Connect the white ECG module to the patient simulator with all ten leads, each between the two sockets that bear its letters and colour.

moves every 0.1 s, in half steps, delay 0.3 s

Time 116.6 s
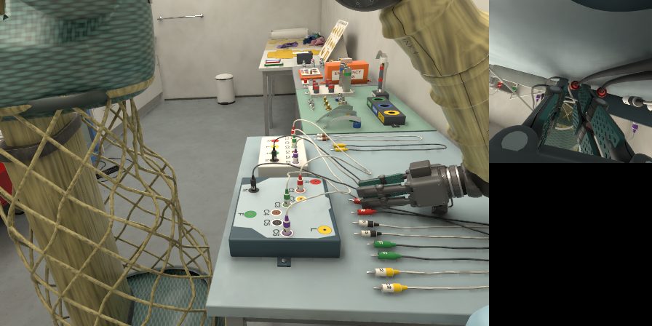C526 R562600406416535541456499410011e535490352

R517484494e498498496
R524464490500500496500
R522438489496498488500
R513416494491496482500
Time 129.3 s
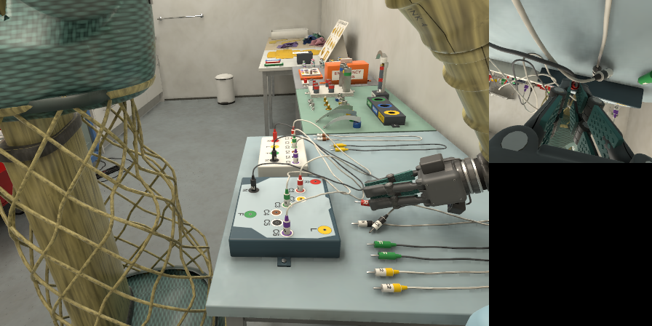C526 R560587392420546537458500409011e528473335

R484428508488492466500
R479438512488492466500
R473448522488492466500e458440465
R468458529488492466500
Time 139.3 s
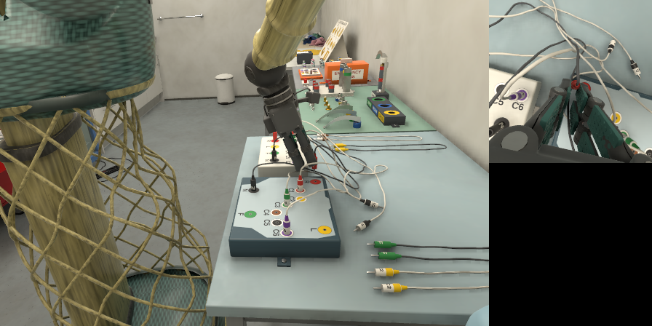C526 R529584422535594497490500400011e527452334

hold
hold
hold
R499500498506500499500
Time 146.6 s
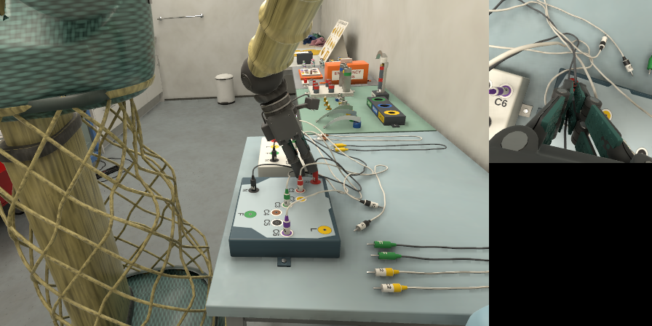C526 R528586418538593497490501400005e524455330

hold
hold
R500514500
R500510500
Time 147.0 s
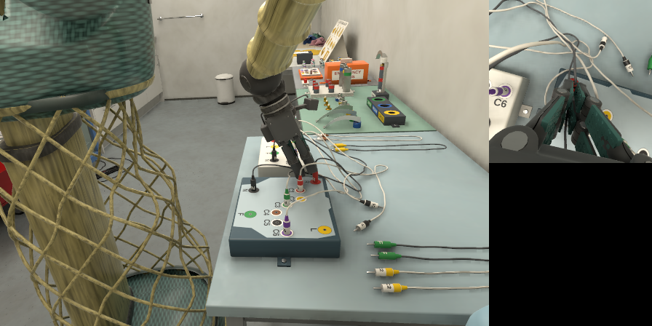C526 R529587418538592497490501400005e525456330

R500504500
R500500500
hold
hold
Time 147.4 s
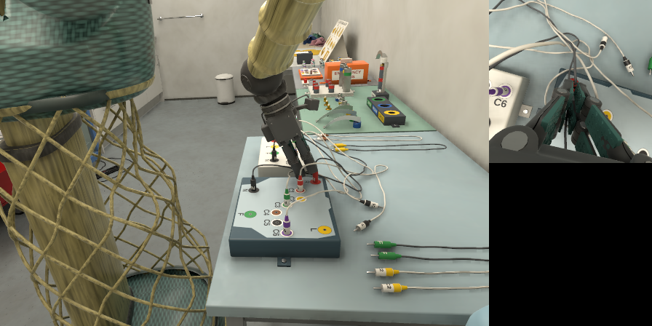C526 R529587418537593497490501400005e524455330

R498500501500500500513
hold
hold
hold
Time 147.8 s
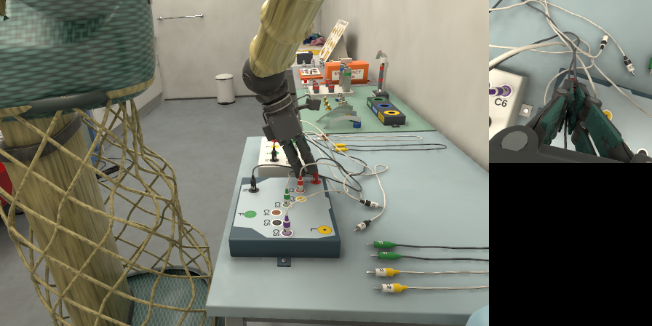C526 R529587418536593497490501400007e524454330

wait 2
R501482502499506503500
R501462502500512504503
R501440506502518508503
R501424506504524512500
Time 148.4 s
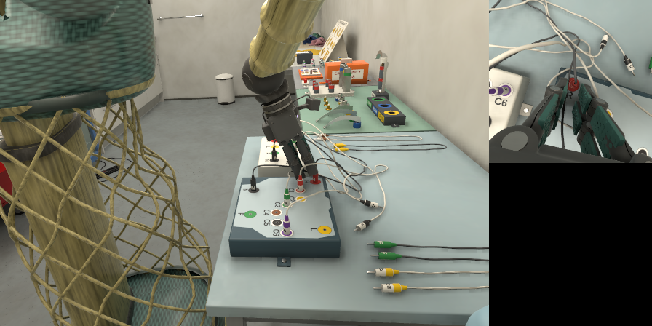C526 R528586418535594497490501401019e524453330

R504424507509530513500
R505438506512532514500
R508454503513532513500
R510468502515532513500
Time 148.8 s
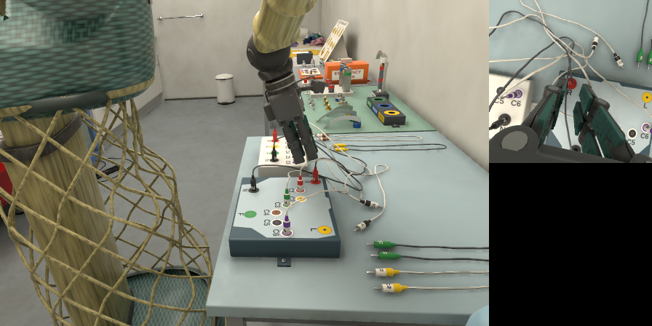C526 R529572419528596495475502403022e519443326

R510478502519532511500
R510486502521530510500
R511492499521530510500
R511496499520530508500
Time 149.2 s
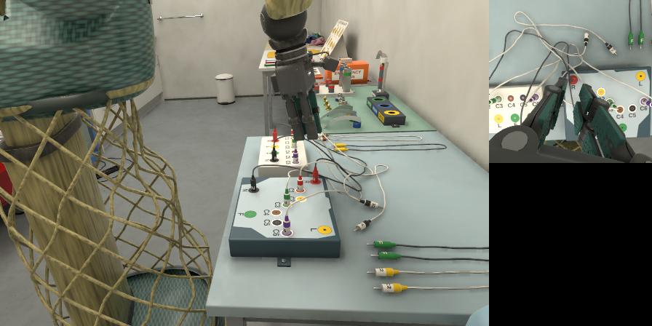C526 R531563420518598500451509413022e512441319

R513498498521530505500
R511498499521530505500
R511498499521530505500
R513498498521530505500
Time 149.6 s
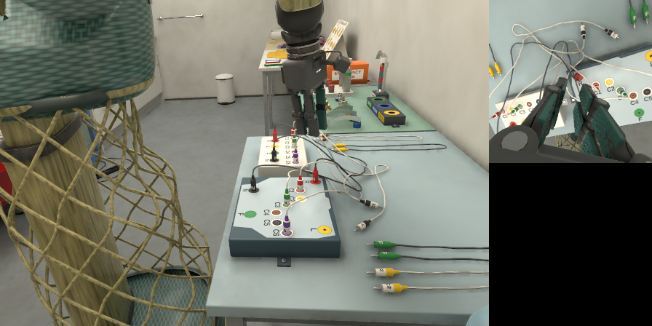C526 R533561420512599511432517429022e504444311

R512500496520532504500
R512500496520532504500
R512498496521530505500
R513498496521530507500e463526474
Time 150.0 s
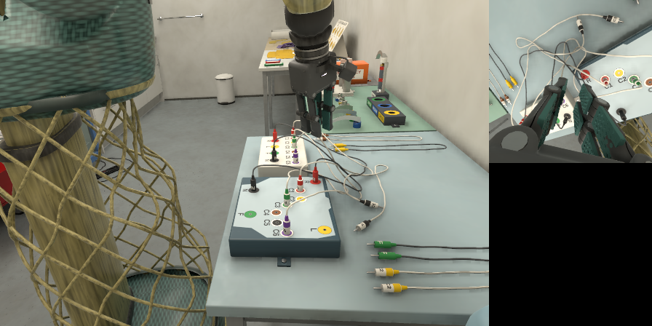C526 R536561419513596524417523450022e496449304

R513498496522528509500e459530471
R513498494522526509500e460524473
R513498491525526510500
R512500492528524511500
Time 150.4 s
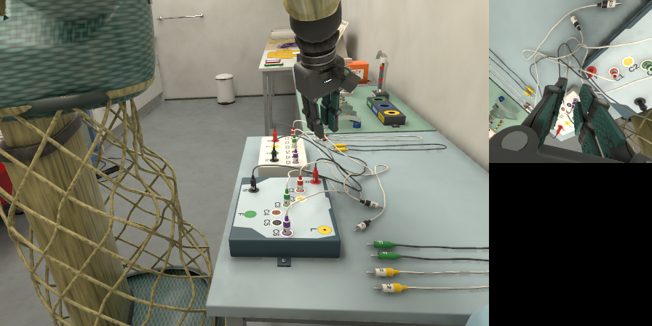C526 R539561418515592535406525475022e488455298

R512498492529522510500
R513498489529522508500
R512500488530522507500
R511500490532520506500
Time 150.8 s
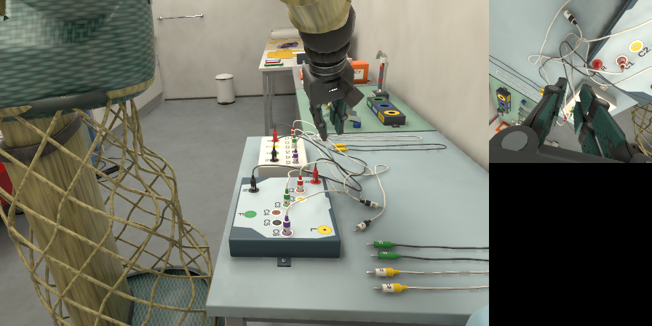C526 R542561416516585550402520497022e479459293

R508500489531520505500
R510500488530520501500
R510502488527522500500
R508502489526522498500
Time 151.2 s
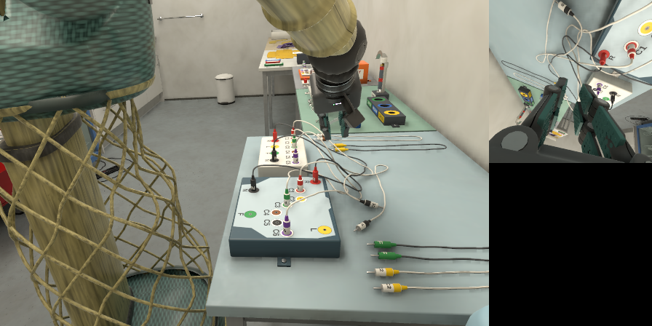C526 R544561413520573565402512517022e470463288

R507502492522522496500
R507504492515524495500
R505502497510518497500
R502500499505512497500e504490500
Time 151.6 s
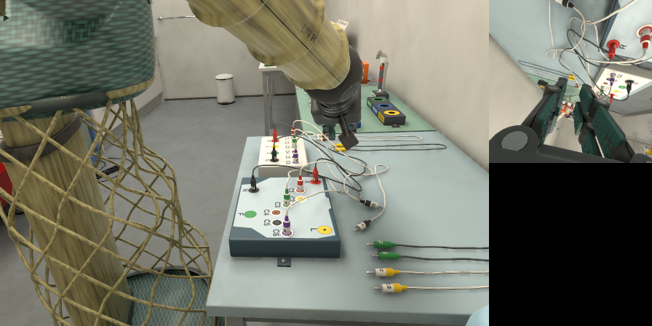C526 R546561410532559574406507535022e463468286

R501500497504510498500
R501498502504508498500
R500502500502508499500
R503500496502510499500
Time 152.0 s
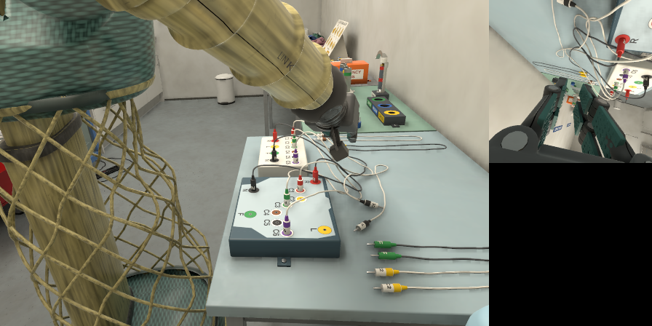C526 R547561409543553573412507547022e463466286

R506500495502518499500e552436524
R506502495502528499500
R510502493500536500500
R513504494497538504500
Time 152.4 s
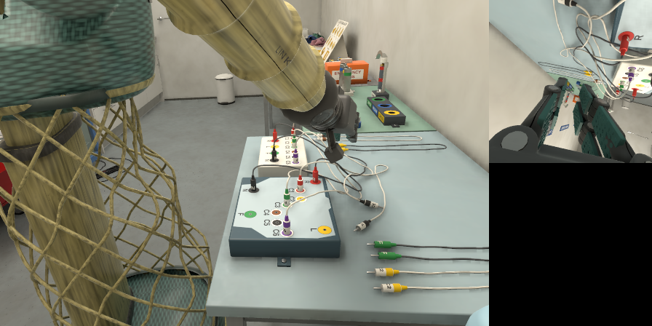C526 R548562409548550571415506553022e469459288

R510506497495536507500
R509506496494536510500
R510510497493536512500
R511516499494536514500e577470562
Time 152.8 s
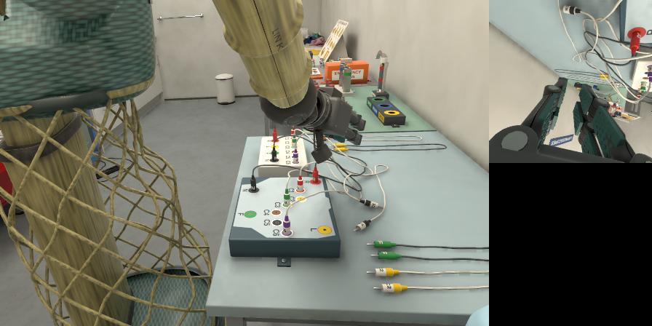C526 R550562408564551557431505573022e486444298

R512524501495536513500e575488561
R511532499497536513500e571502559
R511546499501536511500e565526550
R511560499502536508500e563546547
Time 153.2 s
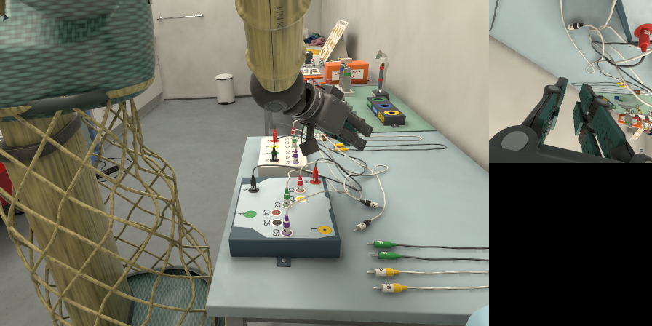C526 R552565406572560536453503588022e502438310

R508572498502532504500e559568547
R508578498502530499500e555576544
R505572497502524499500e540574536
R502556499501518497500
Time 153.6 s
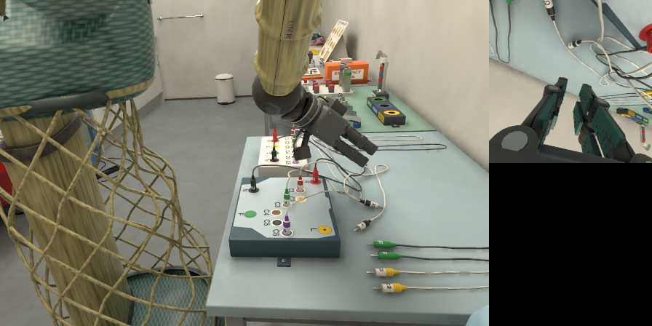C526 R555576405574565517477500597022e516447321

R500538500501512497500
R500520500501506497500
R500508500
hold
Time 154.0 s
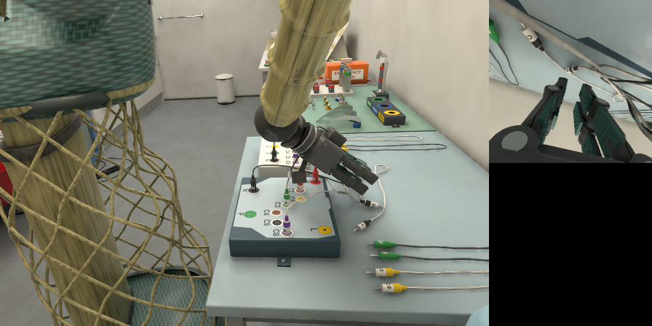C526 R556591405577564505494500600022e522461327

hold
R501500502
R501500502500502500500
R509502500
